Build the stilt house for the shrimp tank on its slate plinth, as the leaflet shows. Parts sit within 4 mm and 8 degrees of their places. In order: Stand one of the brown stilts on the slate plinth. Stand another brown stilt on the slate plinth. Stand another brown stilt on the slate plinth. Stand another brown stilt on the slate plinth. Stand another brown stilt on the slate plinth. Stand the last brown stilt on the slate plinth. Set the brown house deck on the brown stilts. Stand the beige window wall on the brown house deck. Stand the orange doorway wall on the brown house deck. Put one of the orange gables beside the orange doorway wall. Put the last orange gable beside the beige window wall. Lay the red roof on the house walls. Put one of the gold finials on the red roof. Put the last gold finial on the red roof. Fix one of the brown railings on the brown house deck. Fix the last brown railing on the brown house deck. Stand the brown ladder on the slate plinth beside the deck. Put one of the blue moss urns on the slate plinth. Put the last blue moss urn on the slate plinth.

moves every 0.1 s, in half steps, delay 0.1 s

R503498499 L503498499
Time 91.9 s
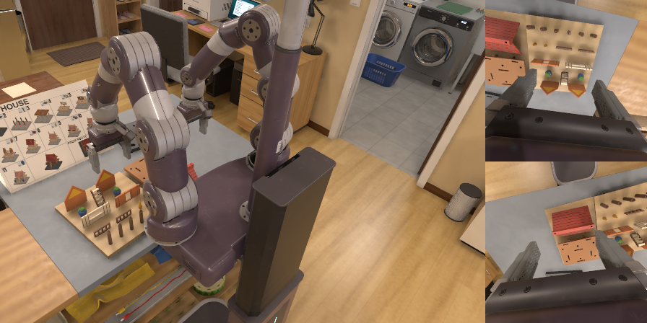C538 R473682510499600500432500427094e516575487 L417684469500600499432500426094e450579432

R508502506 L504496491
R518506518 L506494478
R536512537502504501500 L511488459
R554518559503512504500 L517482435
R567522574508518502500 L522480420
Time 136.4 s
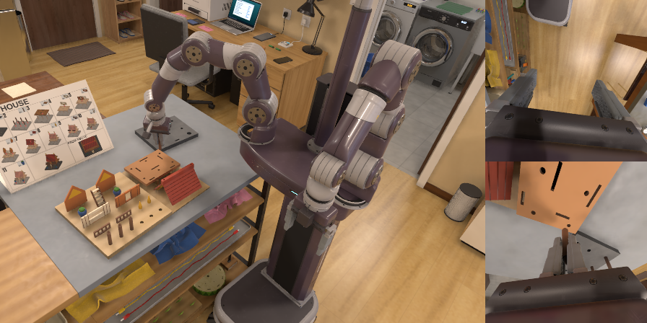C538 R438724558502597525400500509011e475612530 L556678404500600500571500430094e588572442

R504502613
R502502612502498501500
R502502612502498501500
R503502610502496501500
R505502611
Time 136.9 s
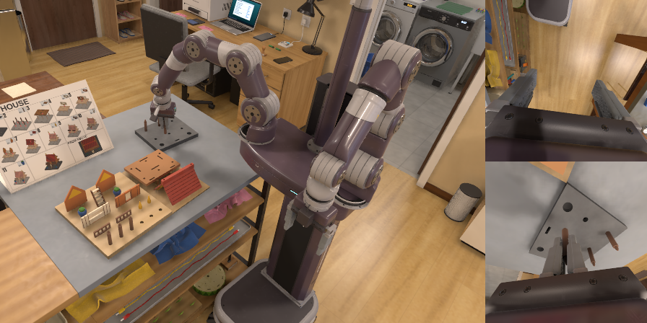C538 R439725589501597525400500506011e476616547 L556678405500600500571500430094e588572442

R504502613502498501500
R504504613502496501500
R503508610
R503518606502498501500
R502528594502498501500
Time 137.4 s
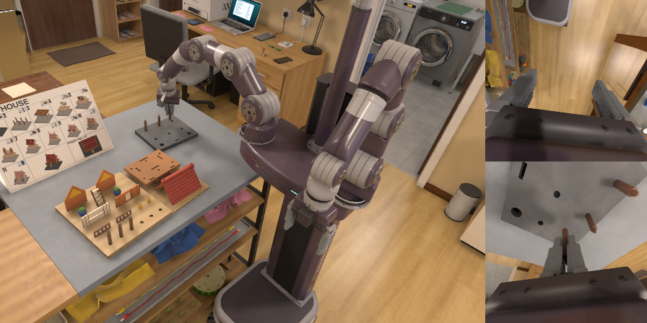C538 R440728622501597525400500503011e478629567 L556678405500600500571500430094e588572442

R501534558
R502532523
R501520503
R501506498
hold
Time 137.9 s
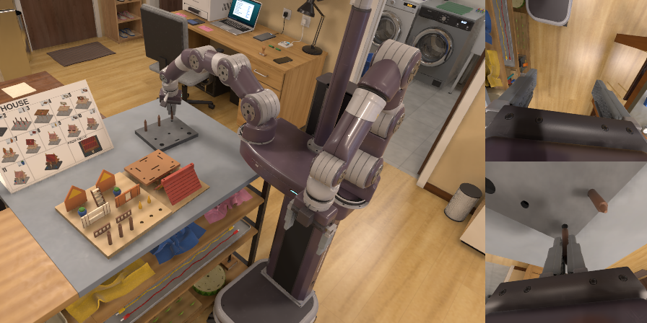C538 R440734629500597526400499502011e478638572 L556678405500600500571500430094e588572442

hold
R501504498
R501508498
R501508498
R501506498
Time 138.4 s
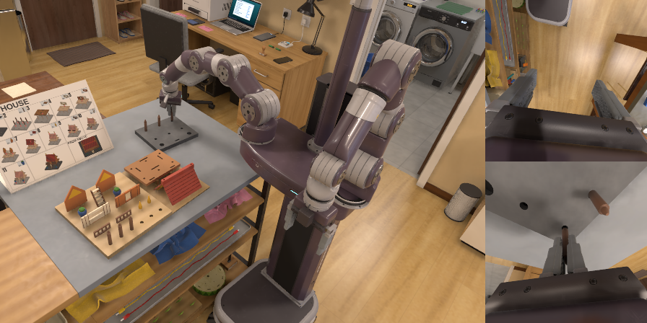C538 R440736630500597526400499502011e478640572 L556678405500600500571500430094e588572442

R501506498
R503510499
R503516499
R503520499
R500512500
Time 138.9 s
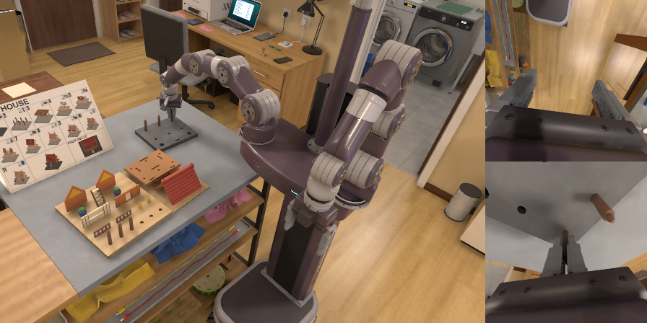C538 R440740629500597526400499502011e477643572 L556678405500600500571500430094e588572442

hold
R501500498
hold
R501500498500500500515
hold
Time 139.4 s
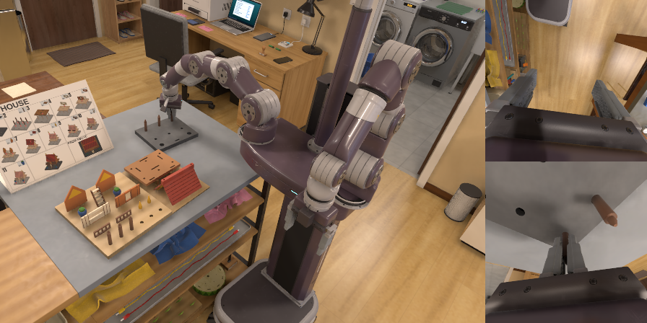C538 R440740629500597526400499502026e477644572 L556678405500600500571500430094e588572442

hold
hold
R503494499
R503480499
R501464498
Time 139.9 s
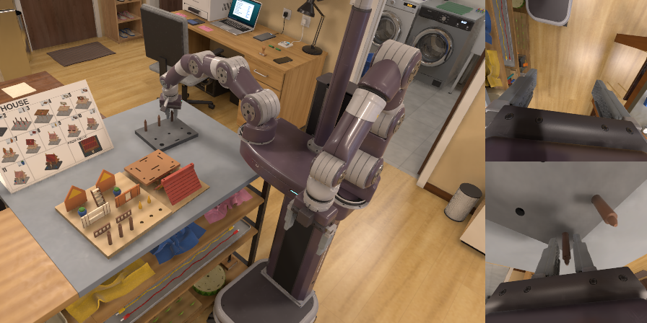C538 R440740629500597526400499502026e477644572 L556678405500600500571500430094e588572442

R501446498
R502436492
R499438464498498499500
R497450432498496499500
R496470405496494498500
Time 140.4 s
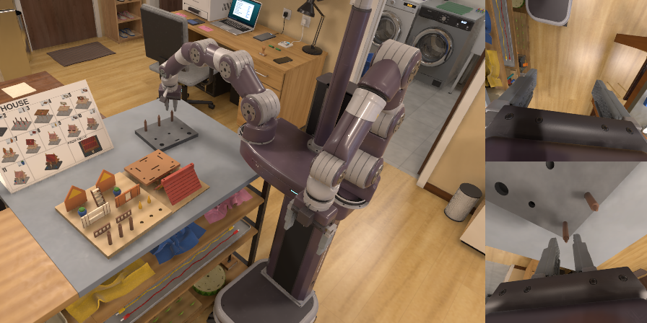C538 R440726625500597526400499501026e478631569 L556678405500600500571500430094e588572442

R494486391495494497500
R494496387492494498500
R494498387492492498500
R496498387494492499500
R497500386494492499500
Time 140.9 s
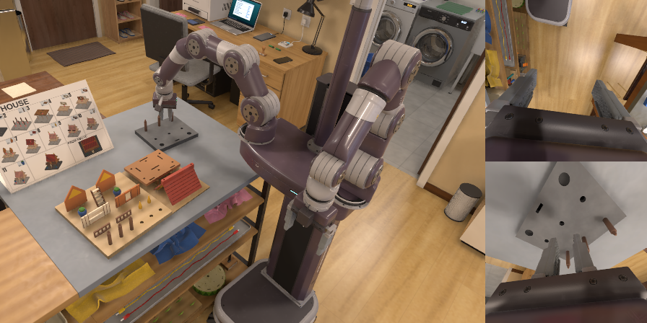C538 R438723596499598522400500494026e477617555 L556678405500600500571500430094e588572442

R495500385492494498500
R495500385492494498500
R496500387494492499500
R496500387494492499500
R494500387492494498500
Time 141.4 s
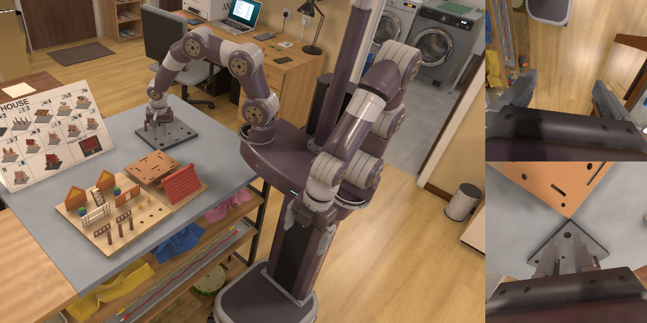C538 R436723565498599517401501487026e475611540 L556678404500600500571500430094e588572442

R495500385492494498500
R497500386494492499500
R496498387494492499500
R496500387492492498500
R497500386492494498500
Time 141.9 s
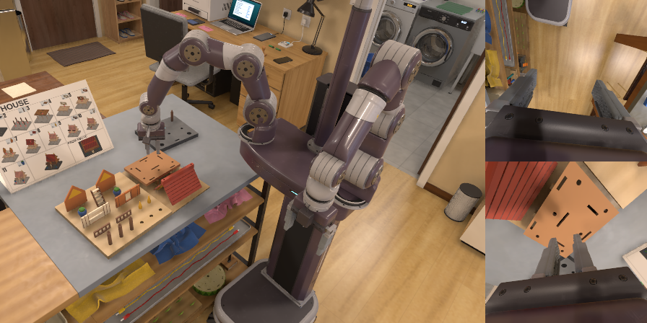C538 R434723535499599512402501481026e474609524 L556678404500600500571500430094e588572442

R497500386493494501500
R494498387493492501500
R494498387492492498500
R494498387492492498500
R497500386489494499500
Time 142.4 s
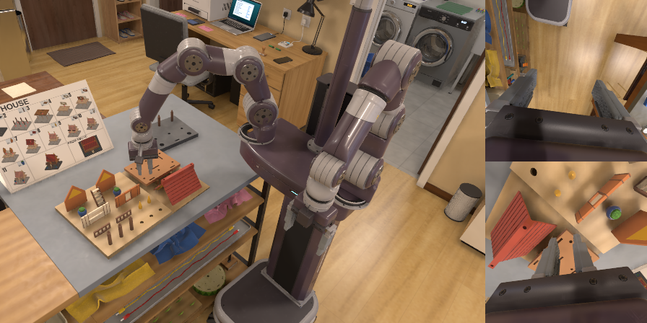C538 R432723504499600507403501474026e473609508 L556678404500600500571500430094e588572442

R497500386486494498500
R494500387490492498500
R495502389494492499500
R495506389496492500500
R495510398497492501500
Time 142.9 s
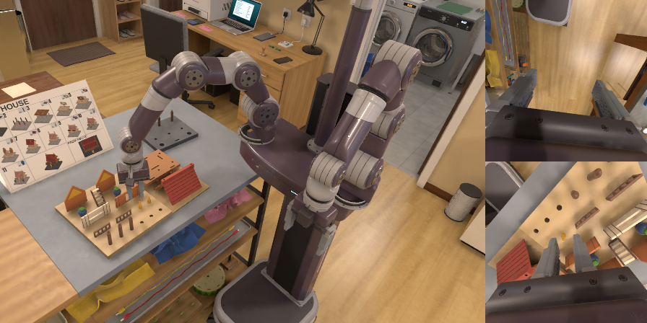C538 R430723474500600500405500468026e472613493 L556678404500600500571500430094e588572442

R497514421
R501516452
R501510479
R501502494497500501500
hold
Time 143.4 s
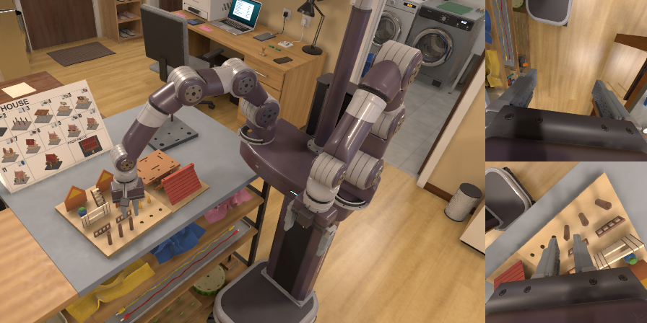C538 R429727459500600500406500465026e472619483 L556678404500600500571500430094e588572442

hold
R502514501
R500530500
R500546500
R499554502
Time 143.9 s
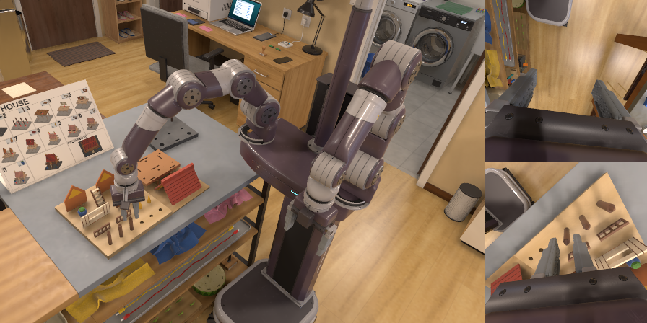C538 R429731459500600499406500465026e471622483 L556678404500600500571500430094e588572442

R501546503
R502528501
R502512501
R502502501
hold
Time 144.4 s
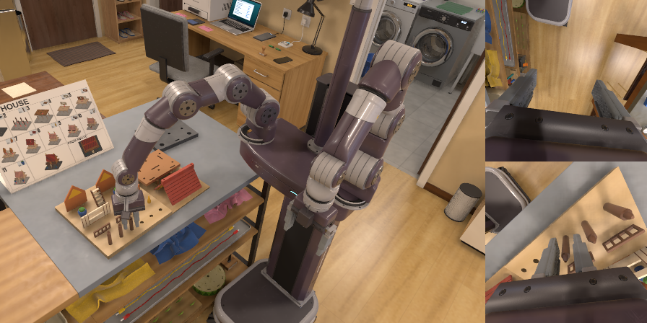C538 R429741459500600499406500465026e468630482 L556678404500600500571500430094e588572442

hold
R502498501499500502474
hold
R502496501500500500500
hold
hold
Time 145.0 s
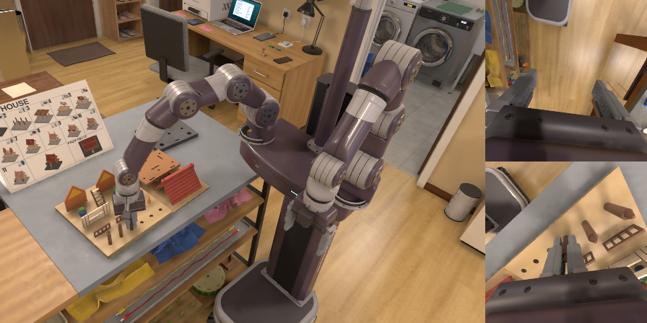C538 R429740459499600499406499465011e468630482 L556678404500600500571500430094e588572442

R500492500
R500484500501500498500
R502476501
R502470501
R502466501
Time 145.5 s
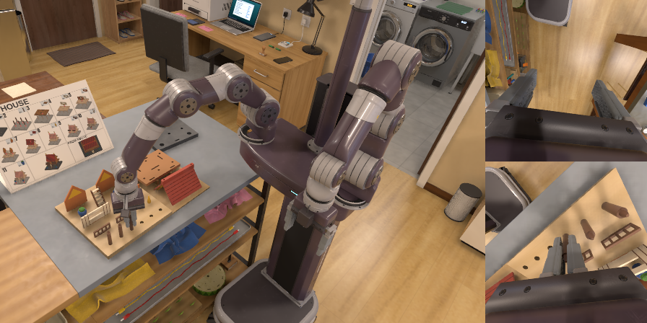C538 R429738459500600499406500465011e469628482 L556678404500600500571500430094e588572442

R502464505
R501458521
R503454541
R502458570502498501500
R503464592503496499500
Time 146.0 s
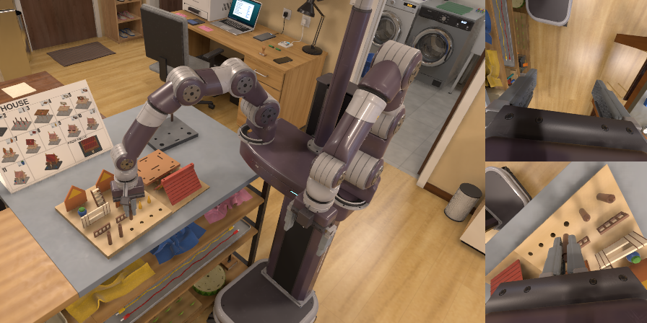C538 R429727463500600499406500465011e471619486 L556679404500600500571500430094e588572442

R504472604501496498500
R503478606
R503482606501496498500
R502484607
R501488609502496501500
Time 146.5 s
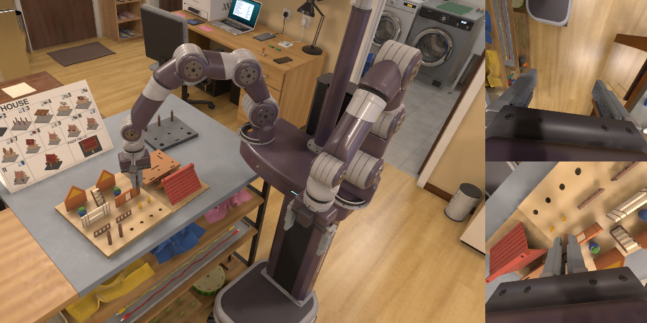C538 R429720493501600499408500462011e472608505 L556678404500600500571500430094e588572442

R502494607502496501500
R500500606
R498506607503496499500
R498508607
R500508608500496500500
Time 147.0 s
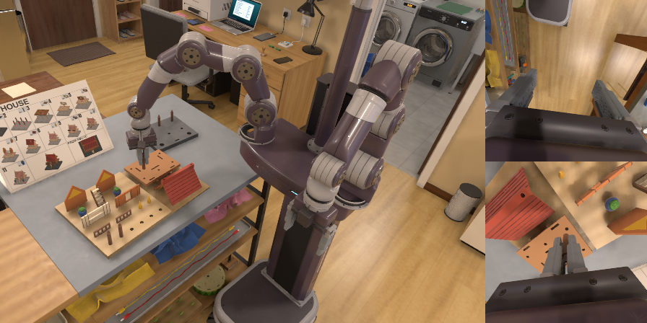C538 R429719519500600499409500459011e472608518 L556678404500600500571500430094e588572442

R500508606500496500500
R500510608502496501500
R498510607
R498510607502496501500
R499510606
